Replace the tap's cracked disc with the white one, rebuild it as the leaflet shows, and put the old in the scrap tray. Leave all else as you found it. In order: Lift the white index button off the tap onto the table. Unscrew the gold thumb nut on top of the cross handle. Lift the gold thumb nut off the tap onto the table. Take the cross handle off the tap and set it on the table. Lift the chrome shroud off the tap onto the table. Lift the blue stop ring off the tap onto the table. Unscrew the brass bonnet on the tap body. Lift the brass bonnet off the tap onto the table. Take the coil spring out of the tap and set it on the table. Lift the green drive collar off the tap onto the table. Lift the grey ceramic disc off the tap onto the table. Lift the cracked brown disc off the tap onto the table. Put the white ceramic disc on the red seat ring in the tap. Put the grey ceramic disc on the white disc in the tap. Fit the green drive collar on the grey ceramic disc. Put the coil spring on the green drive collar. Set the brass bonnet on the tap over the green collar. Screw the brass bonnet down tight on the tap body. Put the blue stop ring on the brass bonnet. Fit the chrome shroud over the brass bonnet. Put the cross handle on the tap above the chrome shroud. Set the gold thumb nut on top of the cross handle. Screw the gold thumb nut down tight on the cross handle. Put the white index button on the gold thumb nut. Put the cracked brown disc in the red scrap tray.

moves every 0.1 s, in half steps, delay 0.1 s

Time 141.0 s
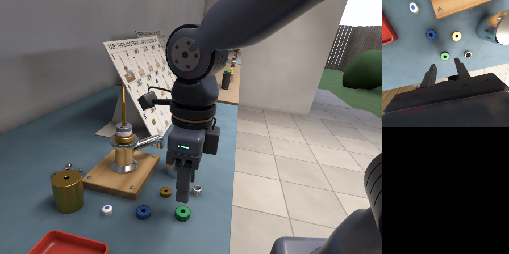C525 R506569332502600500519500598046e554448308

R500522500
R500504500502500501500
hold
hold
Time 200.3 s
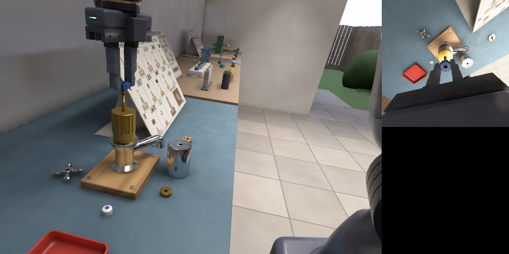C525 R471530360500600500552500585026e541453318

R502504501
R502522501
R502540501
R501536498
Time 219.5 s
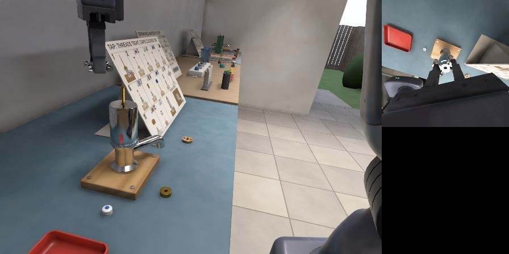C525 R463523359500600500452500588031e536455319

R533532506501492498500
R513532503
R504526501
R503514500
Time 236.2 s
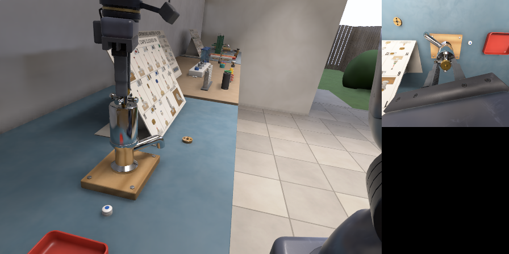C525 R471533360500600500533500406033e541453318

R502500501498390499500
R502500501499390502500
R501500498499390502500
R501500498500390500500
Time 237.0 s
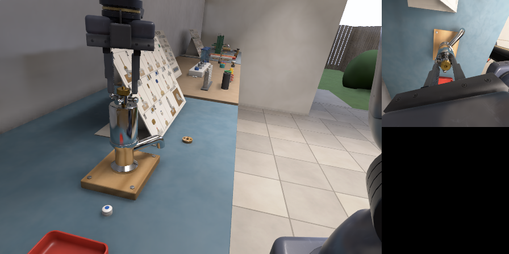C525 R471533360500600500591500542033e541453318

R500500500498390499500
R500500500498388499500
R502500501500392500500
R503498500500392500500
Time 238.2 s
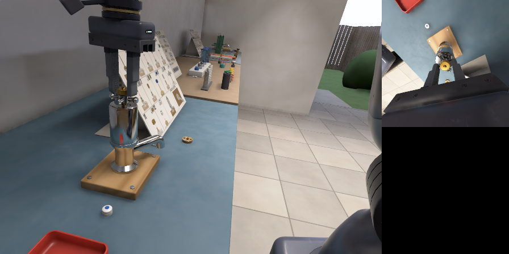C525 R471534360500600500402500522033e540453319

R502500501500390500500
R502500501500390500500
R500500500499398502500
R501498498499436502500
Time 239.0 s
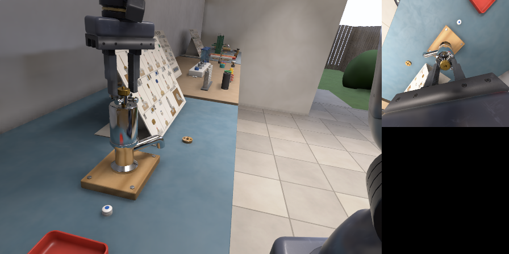C525 R471534360500600500430500429033e540453319

hold
hold
R503500500500508500500
R503500500500546500500
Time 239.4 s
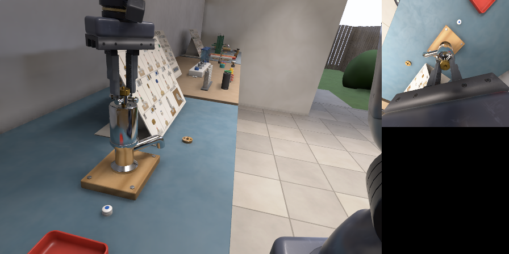C525 R471534360500600500430500428024e540453319

R503500500500588500500
R501500498500608500500
R501500498500608500500
R500500500501612498500
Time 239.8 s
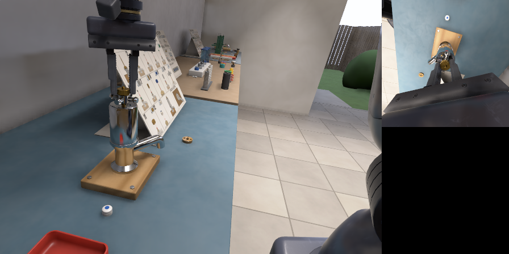C525 R471534360500600500401500485024e540453319

R500500500501612498500
R500500500500610500500
R500500500500608500500
R500500500500610500500
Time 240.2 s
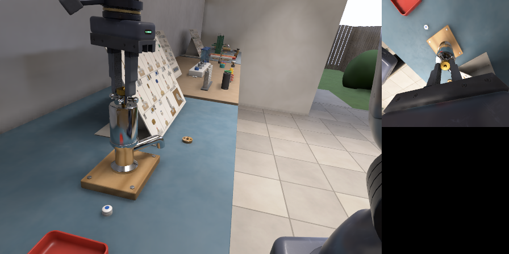C525 R472534360500600500417500555024e540453319

R500500500500610500500
R500500500501610498500
R500500500501610498500
R499500502500610500500
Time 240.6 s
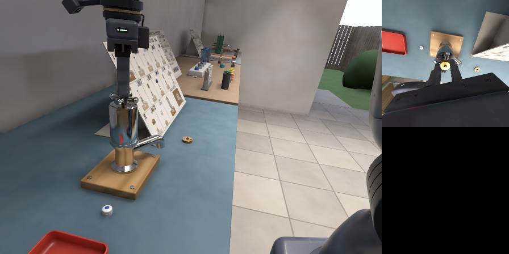C525 R472534360500600500485500599024e540453319

R499500502502612501500
R499500502502612501500
R499500502502608501500
R499500502503610500500
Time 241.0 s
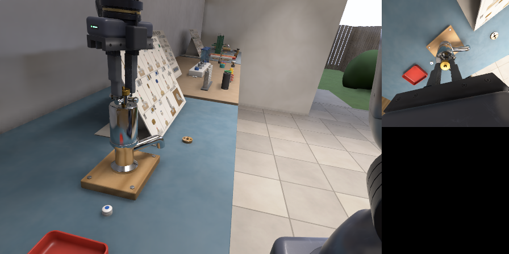C525 R472534360500600499562501578024e540453319

R500500503501610498500
R500500503501610498500
R500500503501610498500
R500500503503608500500
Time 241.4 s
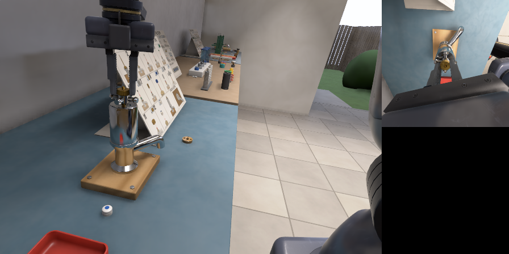C525 R471534360500600499600500495024e540453319

R500500503503608500500
R500500503501610498500
R500500503500610500500
R502500501500612500500
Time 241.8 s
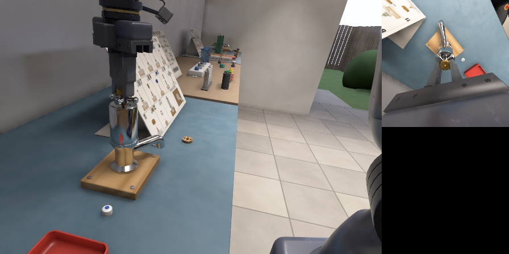C525 R471534360500600500572500431024e540453319

R502500501501610498500
R502500501501610498500
R502500501500600500500
R502500501502566501500
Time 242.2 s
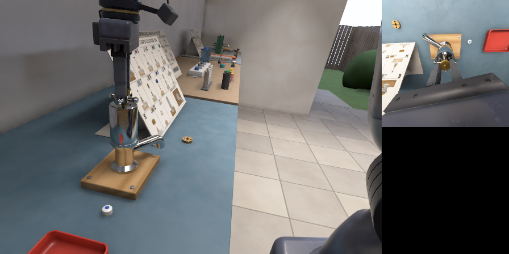C525 R471534360500600499488499401024e540453319

hold
hold
hold
R502500501501500498510
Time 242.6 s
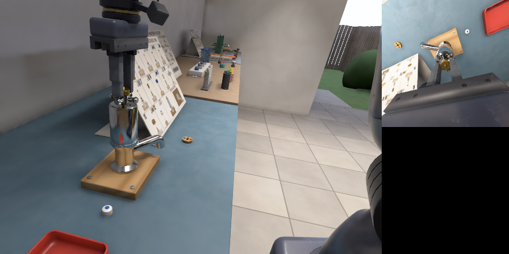C525 R471534360500600500469499405024e540453319

R502500501501500498509
R501498498500500500500
R501498498
R502498501500476500500
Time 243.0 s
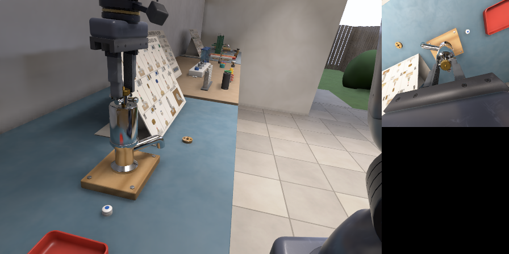C525 R471534360500600500469500405033e540453319

R502500501500432500500
R501500498500400500500
R501498498500392500500
R500498500499390502500
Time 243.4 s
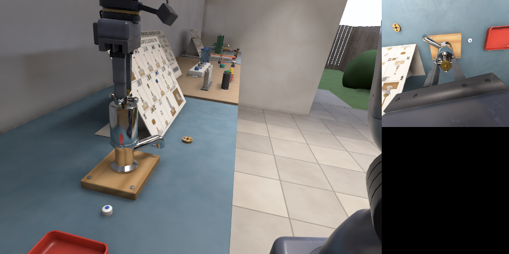C525 R471534360500600500522500402033e540453319

R500500500499388502500
R502500501500390500500
R503498500500390500500
R501498498500392500500
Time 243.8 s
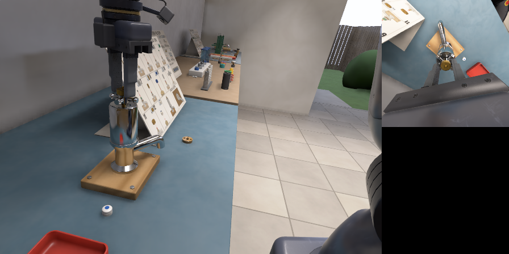C525 R471534360500600500587500451033e540453319

R501500498500392500500
R500500500498390499500
R502500501498390499500
R502500501500390500500
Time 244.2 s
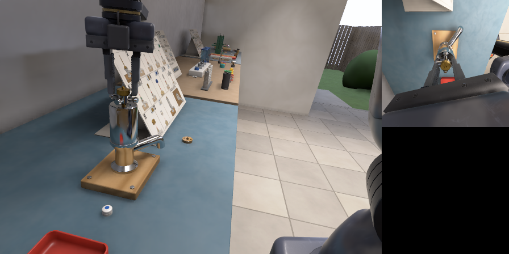C525 R471534360500600500598500522033e540453319

R501498498499392502500
R501498498500390500500
R502500501500388500500
R500500500500392500500
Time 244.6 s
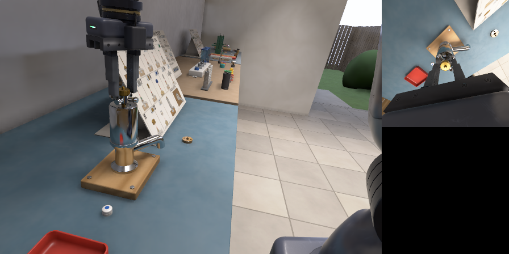C525 R471534360500600500540500592033e540453319

R500500500500392500500
R501498498500388500500
R503498500500388500500
R503498500500392500500
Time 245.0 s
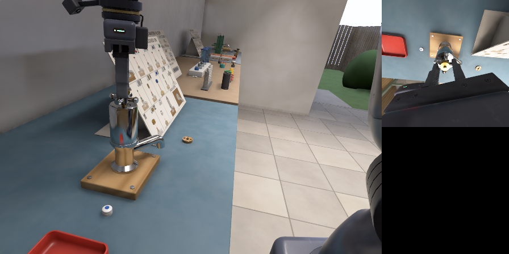C525 R471534360500600500459500591033e540453319

R500500500500392500500
R500500500498390499500
R500500500498390499500
R503500500500390500500
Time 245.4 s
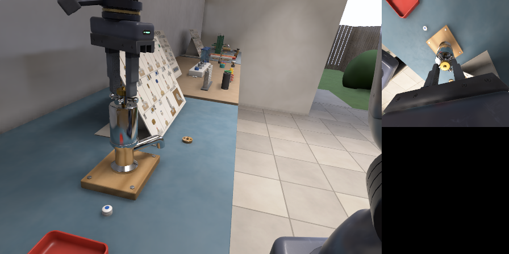C525 R471534360500600500405501532033e540454319

R503498500499390502500
R501498498499392502500
R500500500500392500500
R500500500500414500500
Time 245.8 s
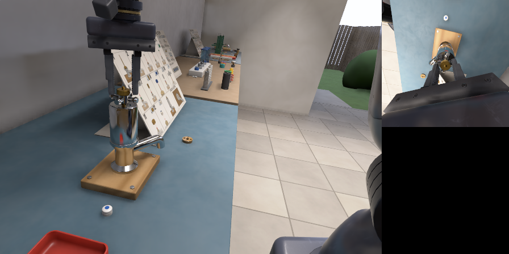C525 R471534360500600500413500451033e540453319

R500498500500460500500
hold
hold
R503500500500500500467
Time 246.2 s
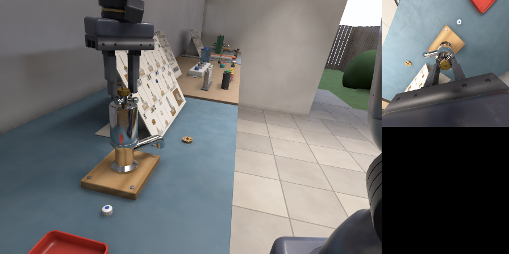C525 R471534360500600500430500429033e540453319

hold
hold
hold
hold
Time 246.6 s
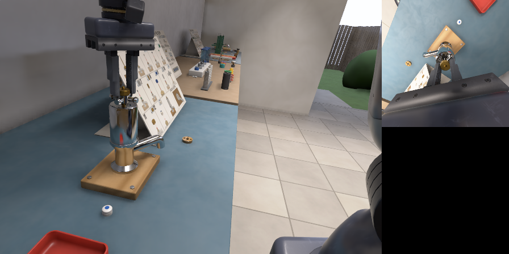C525 R471534360500600500430500429024e540453319

hold
R502498501500524500500
R502498501502568501500
R502498501502600501500
R500498500500608500500
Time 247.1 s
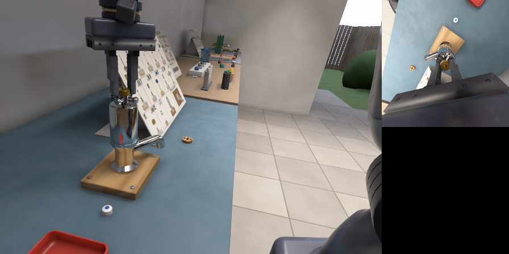C525 R471534360500600500415500447023e540453319

R500498500500610500500
R500498500500610500500
R500498500500612500500
R500498500500610500500
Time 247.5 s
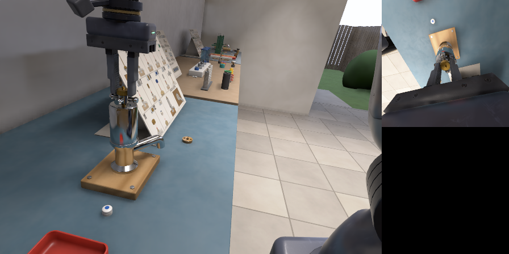C525 R471534360500600500407500537023e540453319

R500498500501610498500
R500498500501612498500
R500498500500610500500
R500498500502610501500
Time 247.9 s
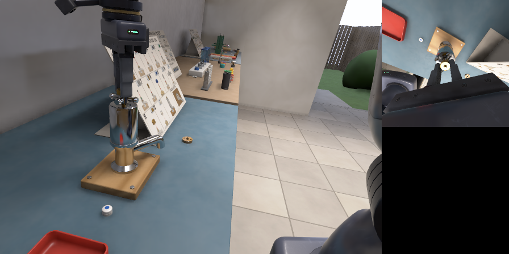C525 R472534360500600500465501594023e540453319

R500498500502608501500
R499498502502610501500
R499498502500612500500
R499498502500610500500
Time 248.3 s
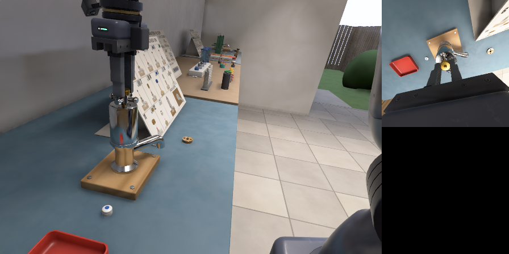C525 R472534360500600499545500589023e540453319

R499498502503610500500
R500498503503610500500
R500498503502610501500
R500500503500610500500
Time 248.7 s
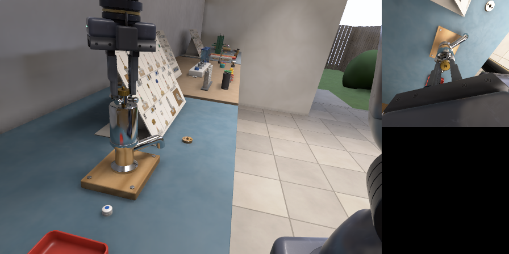C525 R471534360500600500596500527023e540453319

R500500503500610500500
R502498501503610500500
R502498501501612498500
R502498501501612498500
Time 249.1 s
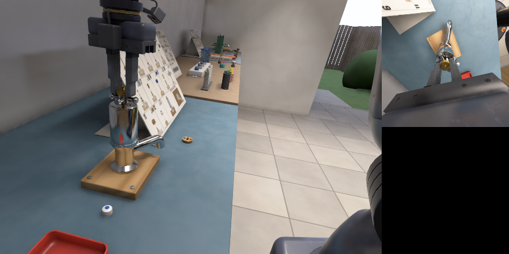C525 R471534360500600500590500456023e540453319

R502500501500610500500
R502500501500608500500
R502500501501610498500
R502500501501612498500
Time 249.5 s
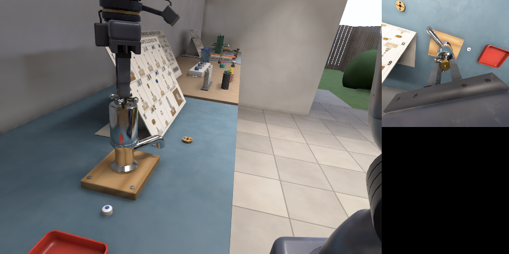C525 R471534360500600499517499402023e540453319

R502498501502586501500
R502498501502540501500
hold
hold
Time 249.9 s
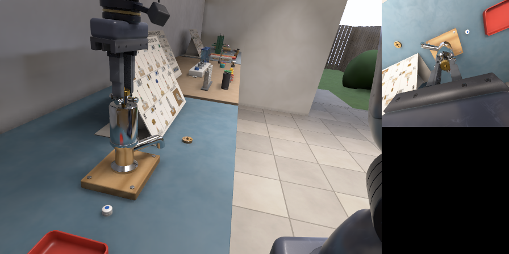C525 R471534360500600500469499405023e540453319

R502498501501500498510
R502498501501500498509
R500500500500500500500
hold
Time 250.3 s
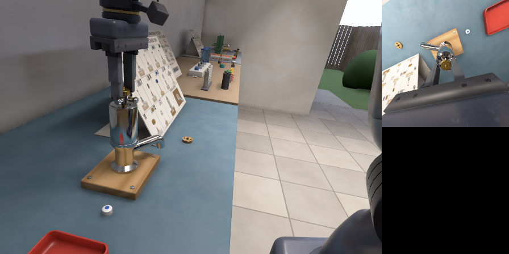C525 R471534360500600500469500405033e540453319

R501500498500494500500
R503498500500456500500
R503498500500416500500
R501500498500398500500
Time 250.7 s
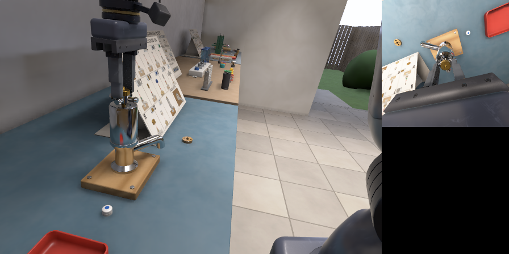C525 R471534360500600500481500402032e540453319

R500500500500396500500
R500498500500396500500
R502498501500394500500
R503500500498396499500
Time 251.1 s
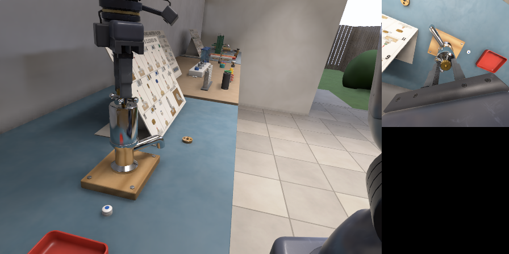C525 R471534360500600500564500423032e540453319

R501500498498398499500
R500500500499396502500
R500498500499394502500
R503498500500396500500
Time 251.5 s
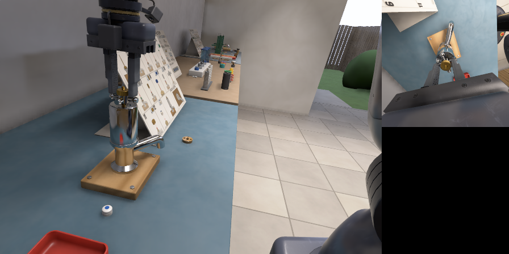C525 R471534360500600500598500481032e540453319

R501500498500396500500
R501500498500394500500
R500500500500396500500
R502498501500398500500
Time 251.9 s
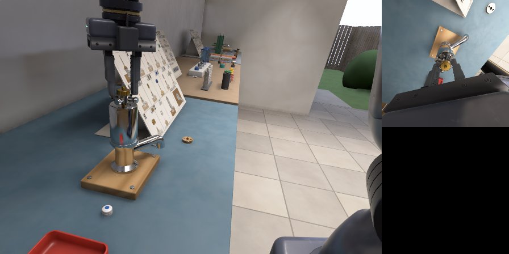C525 R471534360500600500576500565032e540453318

R502498501498396499500
R501500498498396499500
R501500498500396500500
R500500500500394500500
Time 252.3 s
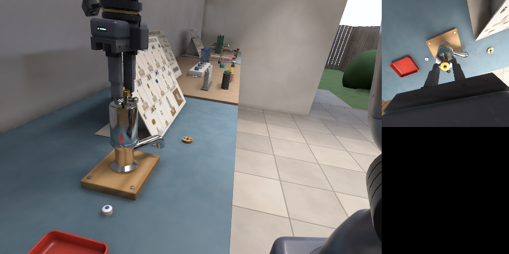C525 R471534360500600500508500600032e540453319

R502498501500398500500
R502500501499398502500
R503498500499394502500
R501500498500396500500
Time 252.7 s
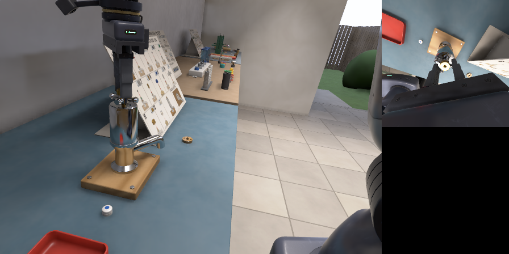C525 R471534360500600500435500576032e540453319

R501500498500396500500
R500500500500396500500
R502498501500396500500
R500498500500396500500
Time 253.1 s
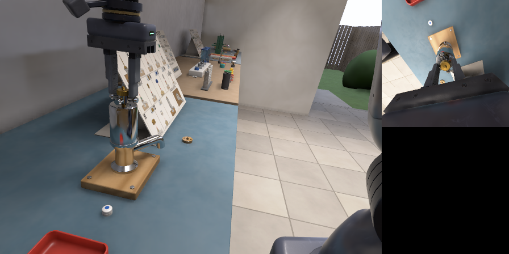C525 R471534360500600500401500517032e540453319

R501498498500402500500
R501500498500440500500
R502500501499478502500
hold
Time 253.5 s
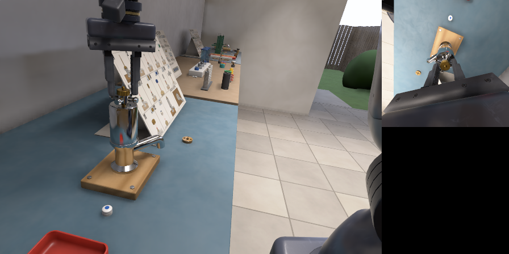C525 R471534360500600500412500453032e540453319

R503498500500500500468
R501498498
hold
hold
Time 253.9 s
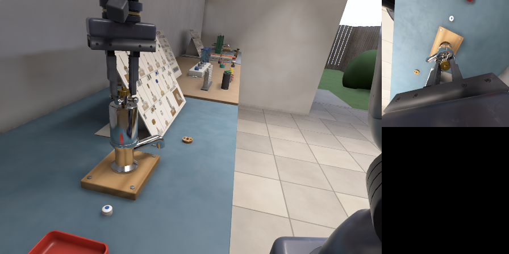C525 R471534360500600500412500452024e540453319

R500500500500508500500
R500500500500542500500
R500500500500578500500
R500500500500596500500
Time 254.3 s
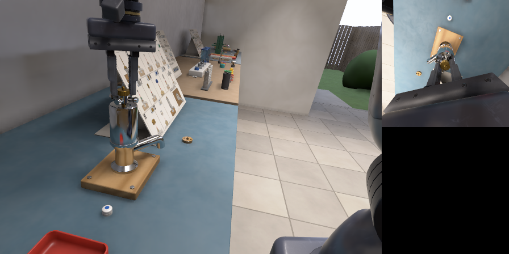C525 R471534360500600500404500472024e540453319

R500500500501598498500
R500500500501598498500
R500500500500600500500
R500500500500600500500
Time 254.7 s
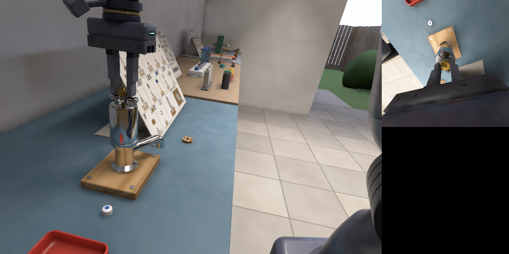C525 R472534360500600500407500536024e540453319

R500500500500598500500
R500500500500598500500
R500500500501598498500
R500500500501600498500
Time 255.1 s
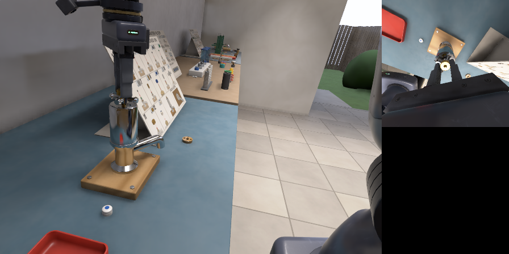C525 R472534360500600500455500590024e540453319

R500500500500600500500
R502500501502602501500
R502500501500596500500
R502500501500560500500
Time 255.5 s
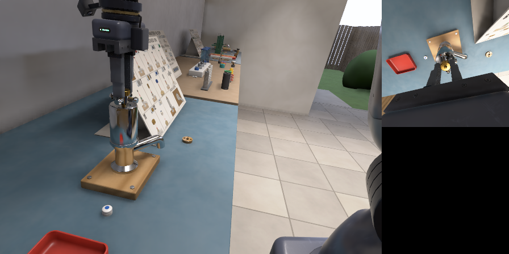C525 R471534360500600500536500593024e540453319

R502500501500522500500
hold
hold
R502500501500502500513
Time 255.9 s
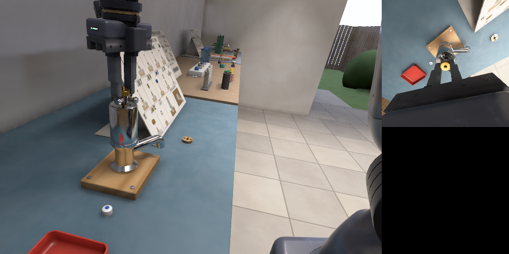C525 R471534360500600500551500586023e540453319

hold
hold
hold
R501484498
